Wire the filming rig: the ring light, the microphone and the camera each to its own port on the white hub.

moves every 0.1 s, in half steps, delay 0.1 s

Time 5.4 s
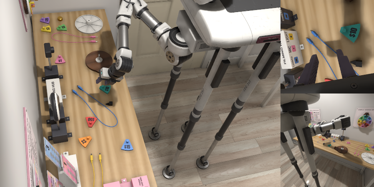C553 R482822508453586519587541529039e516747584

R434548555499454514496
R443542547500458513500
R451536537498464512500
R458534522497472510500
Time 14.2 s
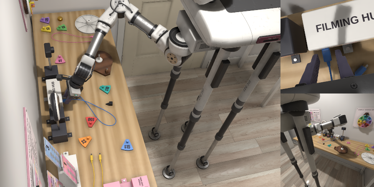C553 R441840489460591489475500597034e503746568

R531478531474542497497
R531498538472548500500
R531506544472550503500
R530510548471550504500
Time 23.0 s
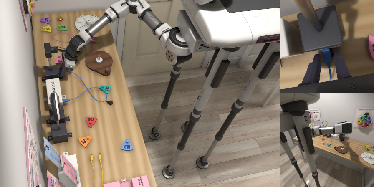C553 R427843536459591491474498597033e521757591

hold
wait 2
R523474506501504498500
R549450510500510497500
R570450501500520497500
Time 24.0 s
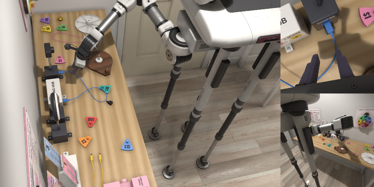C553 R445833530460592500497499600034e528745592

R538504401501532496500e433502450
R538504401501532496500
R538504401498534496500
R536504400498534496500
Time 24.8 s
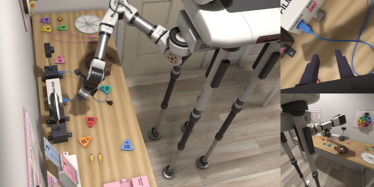C553 R462834488470594516545499589034e500747565

R536504400497532497500e453524406
R536504400497532497500e458530406
R538504401497532497500
R537502398497532497500
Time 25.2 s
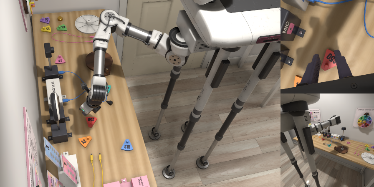C553 R471835467476595521565499576031e490752544

R537502398497532497500
R537504398497532497500
R536504400496532499500
R537504398496532499500
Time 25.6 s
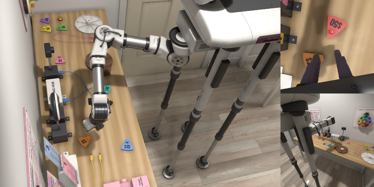C553 R479835445484596524581499559031e486757522

R537502398496532499500
R532504402496530499500
R525506407496530499500
R505510421497530500500
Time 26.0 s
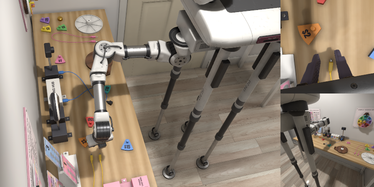C553 R487836424490597524592500538031e487761501

R486514439497528500500
R471516463497522500500
R464516483497516500500
R475510495497508500500
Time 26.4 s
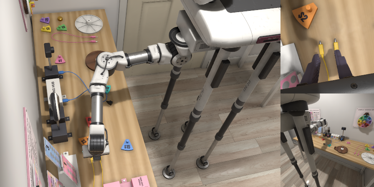C553 R484839413495597524598500520031e490765488

hold
hold
hold
R495520503493502499500
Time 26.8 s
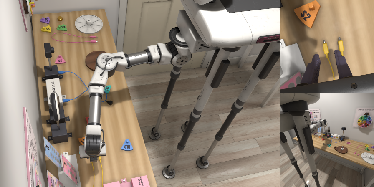C553 R482840413496597524598500518031e490766488

R492540506488506498500
R492544509491506498500
R496538507494502501500
R499530504
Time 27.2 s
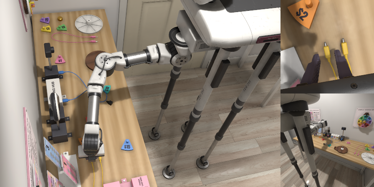C553 R481847414497598518599500515031e489770492

R501524506
R497514503
R499504502
hold
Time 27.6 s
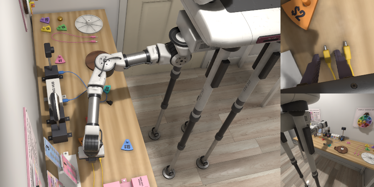C553 R480852415497598517599500515031e489772493

R500498500498500499469
hold
R500500500
hold
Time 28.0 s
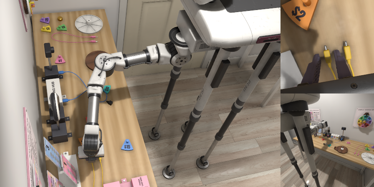C553 R480851415498599516599500515021e489772493

hold
hold
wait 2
R511476512502480501500
R522454523502458501500
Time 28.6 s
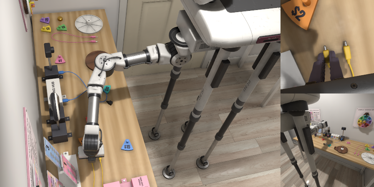C553 R481852415498599516599500515011e489772493

R522448533500446500500
R513456537501446498500e491472545
R502468541501446498500e492478550
R494476542501446498500e494480552
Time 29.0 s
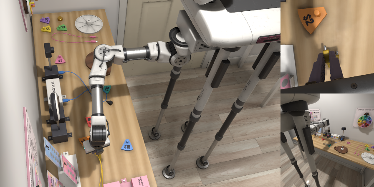C553 R484842421491598515588501548011e487765501

R484484544500446500500
R480492546500446500500
R475496549501446498500
R469498550501446498500
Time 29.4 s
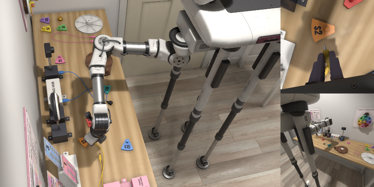C553 R481838430486598510561501579011e485761513

R468500549500446500500
R467502546500446500500
R466506542500446500500
R461508535500446500500
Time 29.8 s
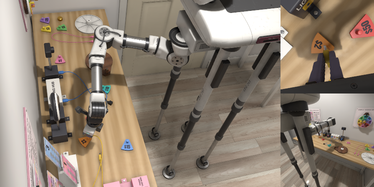C553 R474838440483598505526500597011e486759526

R454512524500448500500
R453516513500452500500
R459518502500460500500
R466514498500470500500
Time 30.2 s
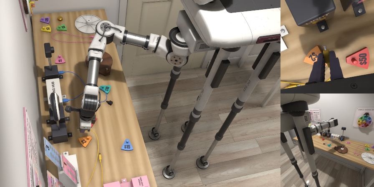C553 R465840446482598498488500599011e486761535

R478508495499484502500
R490504497
hold
hold
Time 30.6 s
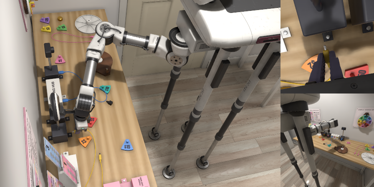C553 R460843445482598495474500597011e486762535

hold
R488502505
R475504508
R475504505
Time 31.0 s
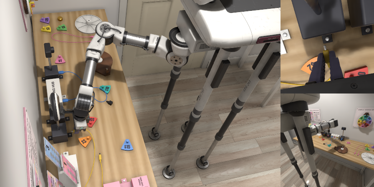C553 R458843446482598495474500597011e486763535

R482500500
R487500497
R487500497
R485500496
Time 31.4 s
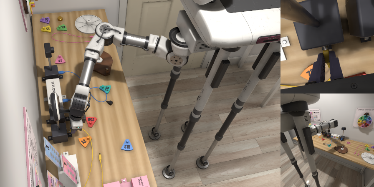C553 R454843446482598495474500597011e486763534

R485498496
R483500496
R477502494
R472502493499500502500
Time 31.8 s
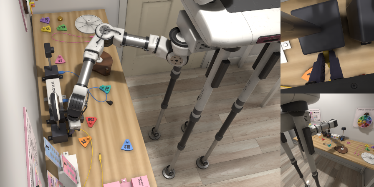C553 R453843445484599496474500597011e486764533

R471502491
R477502494
hold
hold
R487502497
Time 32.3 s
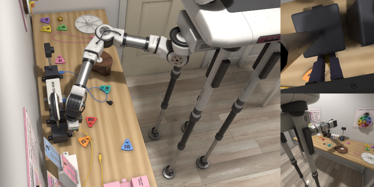C553 R452843445485599497474500597011e486764531

R496502499
R500502500
R503502500
hold
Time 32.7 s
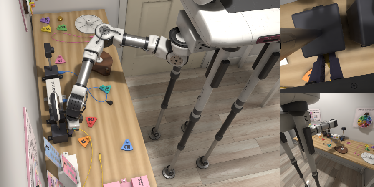C553 R452843445483598495474500597011e486764533

hold
hold
R503502500500500500519
hold
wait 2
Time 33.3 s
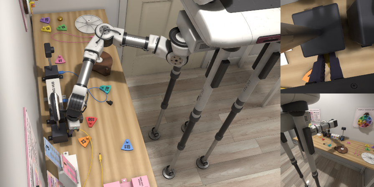C553 R452843445482598495474500597011e486764533

hold
hold
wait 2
R516470506500510500500
R536444509500522503500
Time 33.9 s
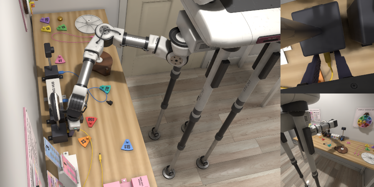C553 R452843445483598495474500597030e486764533

R555446506501536506500
R564468498501550506500
R565488478501556506500e495488465
R563498461501558506500
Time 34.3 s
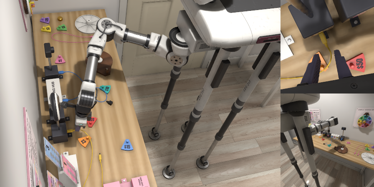C553 R462833446479598500499500600030e487756534

R562504447503558505500
R561508442503558505500
R561508439503558505500
R560508440503558505500
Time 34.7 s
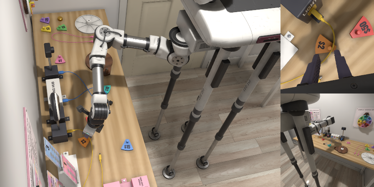C553 R476834436477597510541500591030e486756518

R560508440503558505500
R560508440503556505500
R556508442505556504500
R547510446506558502500
